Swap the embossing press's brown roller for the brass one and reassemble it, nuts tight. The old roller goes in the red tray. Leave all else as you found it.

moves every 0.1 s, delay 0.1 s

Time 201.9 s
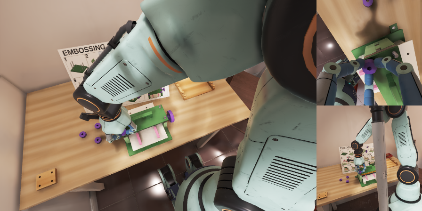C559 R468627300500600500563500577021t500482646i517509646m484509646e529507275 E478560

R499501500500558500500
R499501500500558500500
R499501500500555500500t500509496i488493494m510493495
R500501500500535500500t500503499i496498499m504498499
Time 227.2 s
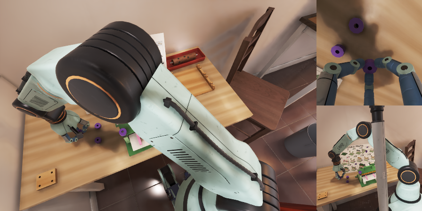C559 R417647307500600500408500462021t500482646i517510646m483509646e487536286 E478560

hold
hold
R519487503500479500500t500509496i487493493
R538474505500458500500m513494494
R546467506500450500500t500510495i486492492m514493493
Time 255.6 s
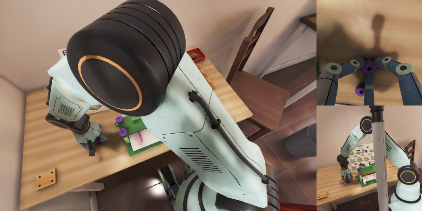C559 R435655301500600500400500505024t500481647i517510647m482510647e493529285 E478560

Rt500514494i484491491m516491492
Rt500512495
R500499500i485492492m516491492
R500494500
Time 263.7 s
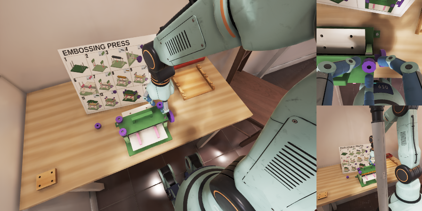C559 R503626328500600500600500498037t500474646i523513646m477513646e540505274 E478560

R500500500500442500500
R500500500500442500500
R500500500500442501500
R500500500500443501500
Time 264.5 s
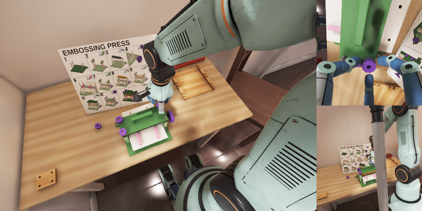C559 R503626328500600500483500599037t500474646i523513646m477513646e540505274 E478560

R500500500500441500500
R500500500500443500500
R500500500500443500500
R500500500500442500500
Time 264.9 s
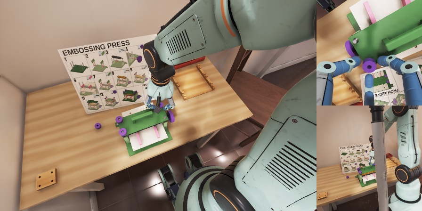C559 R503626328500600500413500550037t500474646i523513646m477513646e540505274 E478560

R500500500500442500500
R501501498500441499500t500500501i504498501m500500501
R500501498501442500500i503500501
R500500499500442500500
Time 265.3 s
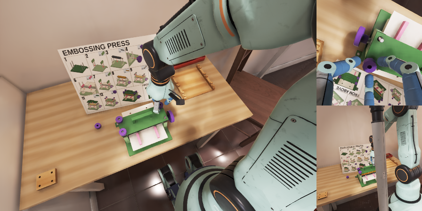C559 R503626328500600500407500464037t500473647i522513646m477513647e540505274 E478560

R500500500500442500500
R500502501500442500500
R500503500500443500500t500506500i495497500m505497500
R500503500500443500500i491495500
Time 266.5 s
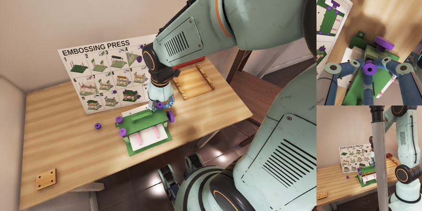C559 R503627328500600500530499405021t500482646i516509646m483507646e539506275 E478560

R500500499501525500500m516494491
R500500499500547499500
R500500500500556499500i483493491
R500500500500558499500
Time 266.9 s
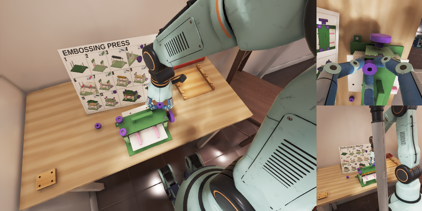C559 R503627328500600500483500401021t500482646i517507646m484509646e539506275 E478560

R500500499500558500500i482495491m514491492
R500500499500558500500
R500500500500558500500
R500500500500558500500
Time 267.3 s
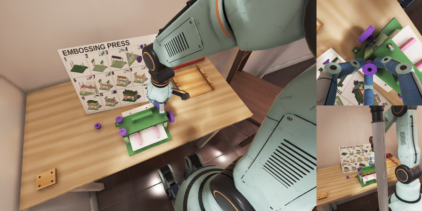C559 R503627328501600500414500450021t500482646i516508646m483508646e539506275 E478560

R499500500500559500500
R499500500500558500500
R499500500500558500500
R499500501500557500500i482498492m515490492
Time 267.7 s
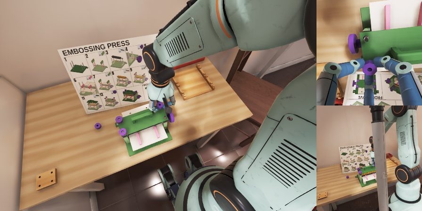C559 R503627328500600500406500535021t500482646i517506646m484509646e539506275 E478560

R499500501500558500500
R500500501501559500500
R500500501500559500500
R500500501500559500500
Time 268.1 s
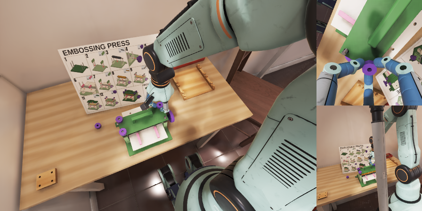C559 R503627328500600500467500594021t500482646i516508646m483508646e539505275 E478560

R501500501500558500500
R501500501500558500500
R501500501500558500500i482497492m515490491
R501500501500559500500
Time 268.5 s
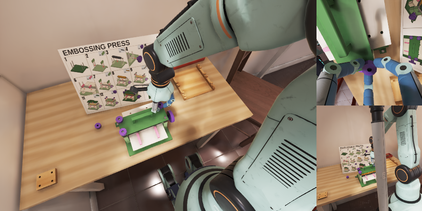C559 R503627328500600500552500586021t500482646i516508646m483508646e539505275 E478560

R501500500500558500500
R501500500500558500500
R501500500500559499500
R501500500500558499500
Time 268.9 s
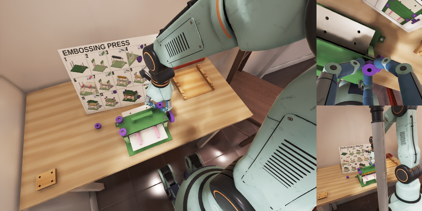C559 R503628328500600500599500514021t500482646i515510646m482507646e539505275 E478560

R501500499500557500500
R501500499500554500500t500508496i488496494m513493494
R501500499500534500500t500503499i496499498m504498498
R500499499500514500500t500499500i501500500m499501500
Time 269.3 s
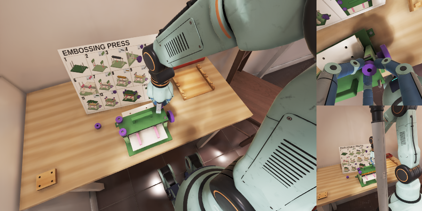C559 R503628328500600500579500438021t500482646i515510646m481507646e539506275 E478560

Rt500497500i502502500m497501500
R500499499500495500500t500495500i503503500m496502500
R500497499500474500500t500493500i506504500m496504500
R500496500500453500500t500495500m498504500
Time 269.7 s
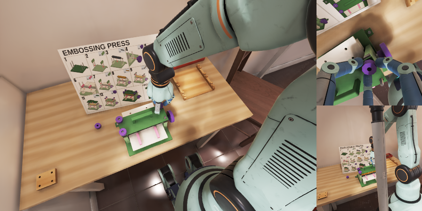C559 R503627328500600500580500440030t500477646i518512646m478509646e539505275 E478560

R500497500500443500500
R500499500500443500500i501500500
R500500500500442500500m500501500
R500500500500442500500
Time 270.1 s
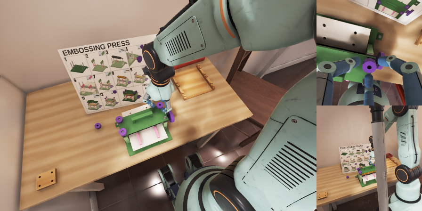C559 R503626328500600500598500519037t500473646i523514646m477512646e540505274 E478560

R500500500500442500500
R500500500500442500500
R500500501500442500500
R500500501500441500500
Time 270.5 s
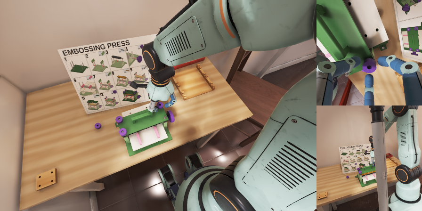C559 R503626328500600500547500588037t500473646i523513646m477513646e540505274 E478560

R500500500500442500500
R500500500500442500500
R500500500500442500500
R500500500500442500500
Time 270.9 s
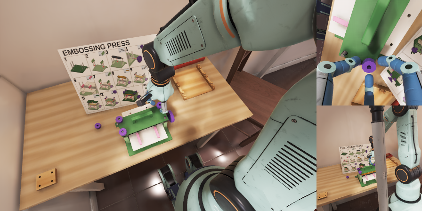C559 R503626328500600500462500593037t500473646i523513646m477513646e540505274 E478560

R500500500500442500500
R500500500500442500500
R500500500500441500500
R500500500500441500500
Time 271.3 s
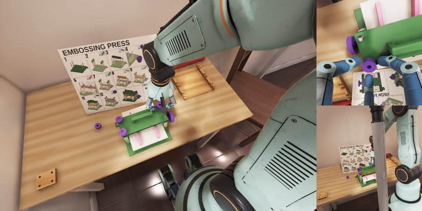C559 R503626328500600500405500530037t500473646i521516646m477513646e540505274 E478560

R502501498500441499500i503497501
R501501498500441499500i506498501
R500500499500442500500
R500500500500442500500i501499500
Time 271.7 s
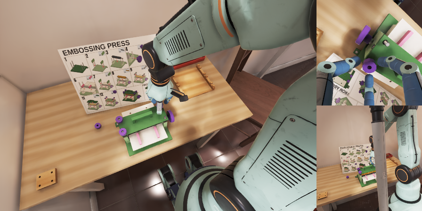C559 R503626328501600500417500445037t500473646i522513646m477513646e540505274 E478560

R500501500500442500500
R500503500500442500500t500505500i495498500m505497500
R500504500500443500500t500502500i499500500m502499500
R500503500500446500500t500505498i493496497m507496497
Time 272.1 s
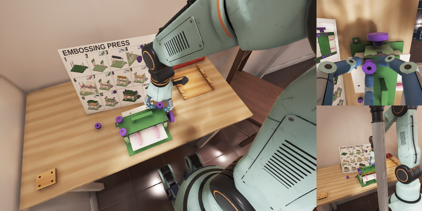C559 R503627328501600500489500401032t500476646i521512646m479512647e539505275 E478560

R500501500500466500500t500504500i496498500m504498500
Rt500503501
Rt500502501i503501501m499506501
Rt500504500
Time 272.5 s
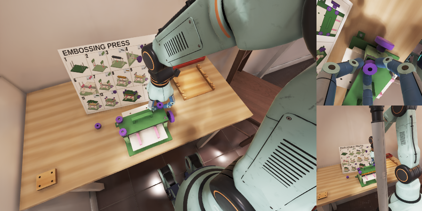C559 R503627328501600500529499404025t500480646i518511647m481506646e539506275 E478560

Rt500502499i496498499m505502499
Rt500506497i489494495m511498496
R500501498501504500500t500510495i483490492m517494493
R501501499501524500500t500511495m518494492
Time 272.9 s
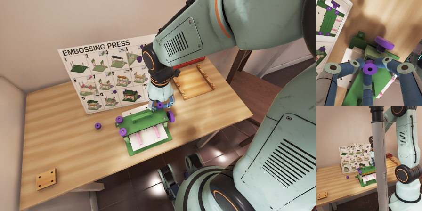C559 R503627328501600500529500404022t500482646i517510646m482506645e539506275 E478560

R501501499500546500500
R501501499500556500500i484493493
R501500499500559500500m516494493
R500500499500560500500
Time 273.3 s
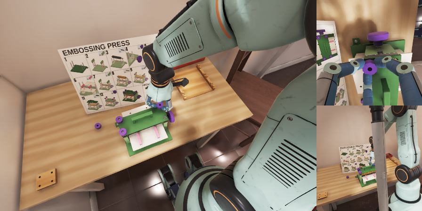C559 R503627328500600500463500407021t500482646i517508646m483506645e539505275 E478560

R500501499499558500500
R500501500499558500500
R500501500500559500500
R500501499500559500500
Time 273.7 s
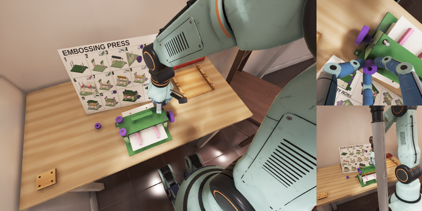C559 R503627328500600500405500470021t500482646i517508646m483505646e539506275 E478560

R500501499500559500500
R499501500500559500500
R499501500500559500500i483496492m515492492
R499501500500559499500
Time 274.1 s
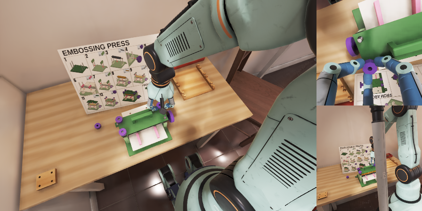C559 R503628328500600500416500554021t500482646i518508646m483506646e539505275 E478560

R499501500500559500500
R499501501500559500500
R500501501500558500500
R500501501500558500500
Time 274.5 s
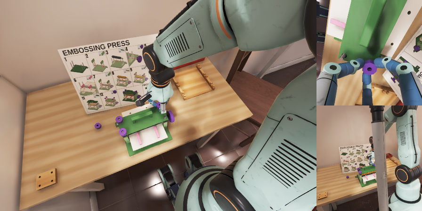C559 R503628328500600500489500599021t500482646i516509646m482504646e539506275 E478560

R500501501500558500500
R500501501500559500500
R500501501500559500500
R500501501500559500500
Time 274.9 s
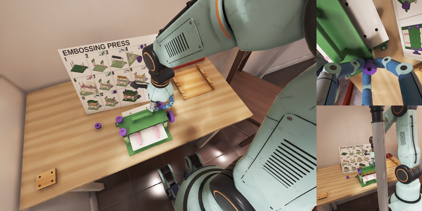C559 R503628328500600500569500572021t500482646i516509646m482504646e539506275 E478560

R500501501501558500500
R501501501501558500500
R501501500500559500500
R501501500500559500500
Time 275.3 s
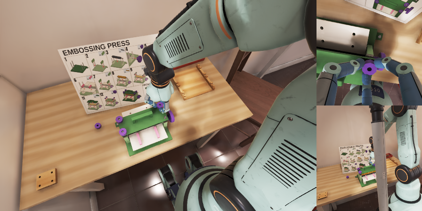C559 R503628328500600501600500493021t500482646i516509646m482504646e539505275 E478560

R501501500500555500500t500508496i489494494m513496494
R501500500500535500500t500503499i496498498m505499498
R500500500500514500500t500499500i501501500m499500500
R500500500500503500500t500497500i502502500m497501500
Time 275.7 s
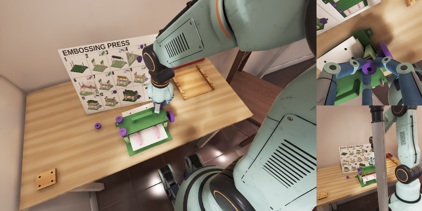C559 R503628328500600500576500434022t500481646i517509646m482504646e539505275 E478560

R501499500500495500500t500495500i504503500m496502500
R500497500500474500500t500493500i505504500m495506500
R500496500500452500500t500495500i504503500m497507500
R500498500500444500500m499506501
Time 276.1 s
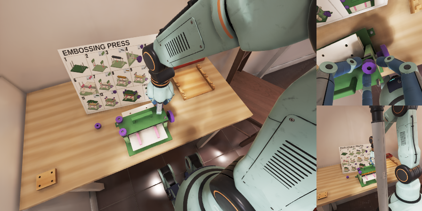C559 R503627328500600500590500457034t500475646i522512646m477508646e540505274 E478560

R500499500500442500500
R500500500500441500500
R500500500500442500500t500500501i500500501
R500500500500441500500
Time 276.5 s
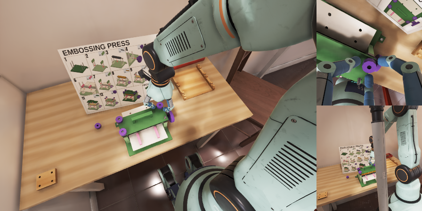C559 R503626328500600500591500542037t500473646i523513646m477513647e540505274 E478560

R500500501500442500500
R500500501500441500500
R500500500500441500500
R500500500500441500500
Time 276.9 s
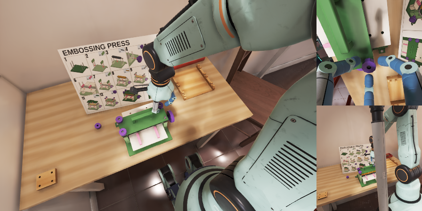C559 R503626328500600500525500597037t500473647i523513647m477513647e540505274 E478560

R500500500500441500500
R500500500500442500500
R500500500500441500500
R500500500500441500500
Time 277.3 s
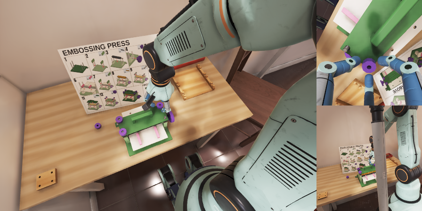C559 R503626328500600500440500580037t500473647i523513647m477513647e540505274 E478560

R500500500500442500500
R500500500500441500500
R500500500500441499500
R502501497500441499500i504497500
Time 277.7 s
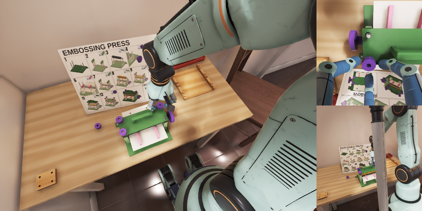C559 R503626328500600500400500505035t500473647i516517646m477513647e540505274 E478560

R501501498500441500500i505498501
R500502500500441500500i502499500
R500503501500441500500t500506500i496496500m506497500
R500503500500441500500m509495500
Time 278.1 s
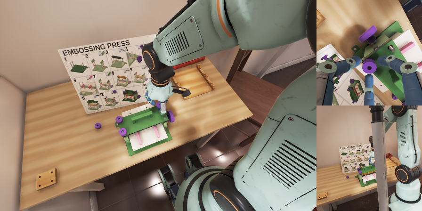C559 R503627328501600499434500425037t500474647i523513647m477513647e539505275 E478560

R500503500501446500500t500506500m505498500
R500502500501466500500t500506500i495497500m505497500
R500500500500488500500i495497500m501500500
Rt500504498i495497498m507497497
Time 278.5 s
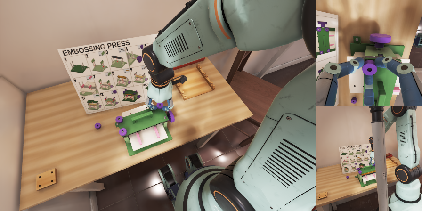C559 R503628328501600500492500400024t500480648i517510647m482509648e539506275 E478560

Rt500508496i491495495m512494494
Rt500509495i490494494m514493493
Ri490494494
R500500499500504500500
R500500499500525500500
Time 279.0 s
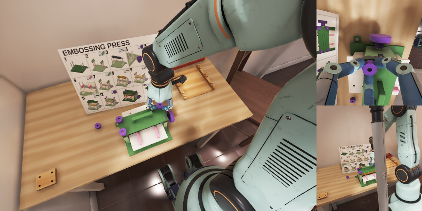C559 R503628328501600500491500400022t500481647i516509646m483509647e539506275 E478560

R500500500500547500500m513494494
R500500500500557500500t500510495i488495494m513493493
R500499500500558500500t500511495i486495493m514492492
R500499500500559500500t500512494i484494492m516490491
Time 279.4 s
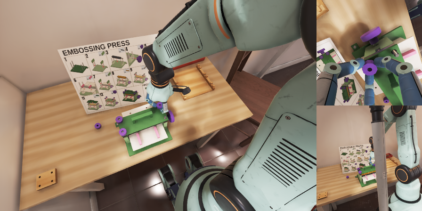C559 R503628328501600500430500429022t500481646i517508646m484509647e539506275 E478560

R500500500500559500500i483494492
R500500500500559500500
R500499500500558500500
R499499500500558500500
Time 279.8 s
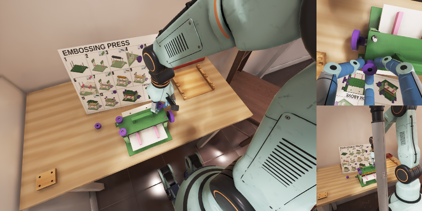C559 R503628328501600500400501510021t500482646i517508646m484509646e539506275 E478560

R499500500500560500500
R499500500500560499500t500511495i480500491m514485490
R499500500500558500500
R500500501501559500500
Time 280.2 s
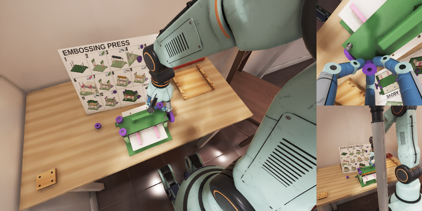C559 R503628328500600499445500583020t500482646i517506646m485511647e539506275 E478560

R500500501500560500500t500510496i483501493m513487492
R500500501500559500500t500511495i481501491m514485490
R500500501500557500500i480501491
R500500501500550500500i480502491m513484490
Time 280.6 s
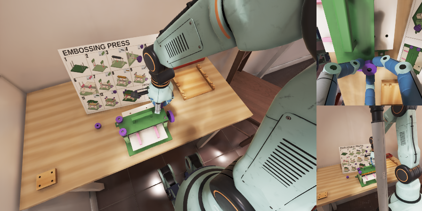C559 R503628328500600500530500595021t500482646i518505646m485511646e539506275 E478560

R501499501500539500500i480504492m512482490
R501499500501522500500i479506492m511480490
hold
R501499501500502500500m510478490
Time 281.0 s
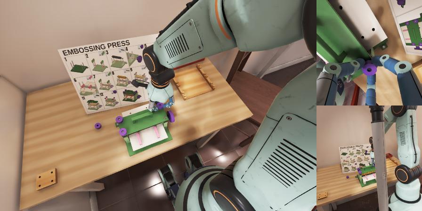C559 R503628328500600501570500572021t500482646i518503645m486513646e539506275 E478560

hold
Rt500508497i485502495m510486493
Rt500503499i495501499m503495498
Rt500499500i501501500m499501500
Rt500497500i502503500m497501500
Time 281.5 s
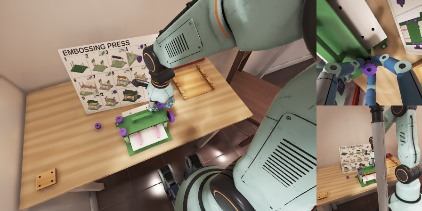C559 R503628328500600500570500571022t500481646i519502646m487514646e539506275 E478560

R500499500t500496500i504504500m495502500
Rt500494500i505507501m492501500
Ri503508501m493500500
Rt500495500i501506500m496499500
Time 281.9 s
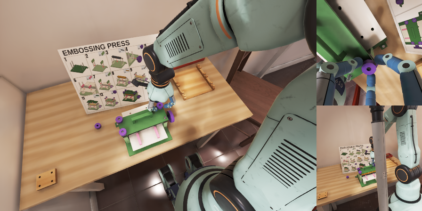C559 R503628328500600500570500571032t500477646i523508646m480515646e539506275 E478560

Rt500495500i499504500m498499500
Rt500495501m499499500
R500500499t500494501
R500498499t500494502
R499497499
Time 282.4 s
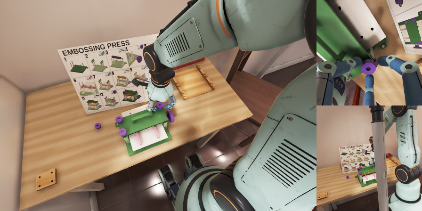C559 R503628328500600500570500571036t500475646i523513646m477514646e539506275 E478560

R499498499
R500498499
hold
hold
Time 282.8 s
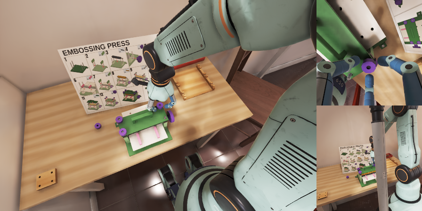C559 R503626328500600500570500571039t500471647i523513646m477514646e540505274 E478560

Rt500499500
Rt500500501
R500498500500498500500
R500488500500486500500t500501500
R498478499500473500500t500502499
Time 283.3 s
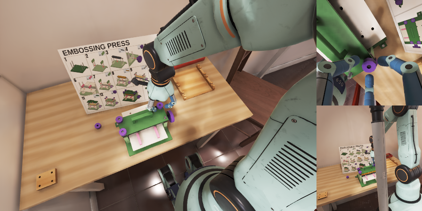C559 R503626328500600500569500572039t500471648i523513646m477514646e540505274 E478560

R490477498500467500500
R479481497500465500500t500498499i503502500m497501500
R464489495500466500500
R452496492500467500500t500498500m498501500
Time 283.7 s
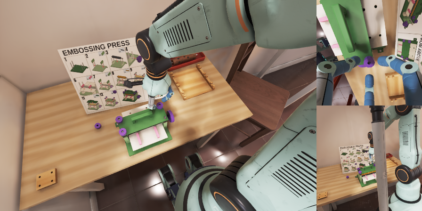C559 R498617327500600500530500595039t500472647i523513646m477514646e542504270 E478560

R447500491500466500500
R446502491499466500500
R444505491499466501500
R444508492500466501500
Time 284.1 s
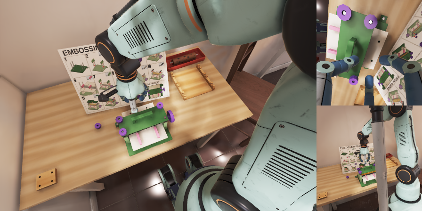C559 R476616324501600500479500598043t500470647i526515646m475515647e533507277 E478560

R446511492500467501500
R447514491499467501500
R452523492499467501500
R457533494500466501500
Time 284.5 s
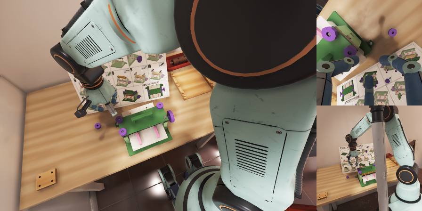C559 R452620320501600500433501574043t500470647i526515646m475515647e517514283 E478560

R464541495500466501500
R470545496500467501500
R478546497500466501500
R486540498500469501500
